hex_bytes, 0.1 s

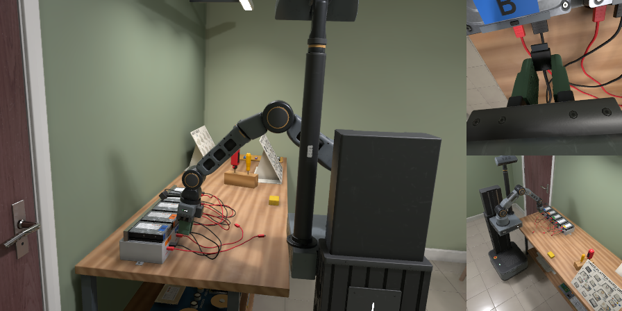R -149 498 1145, -16 99 3, 15 -1 99, 20. Base. Camera 598, 1 20 98, 100 -3 0

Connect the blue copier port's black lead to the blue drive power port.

8137FE80A800800800FFF800800800
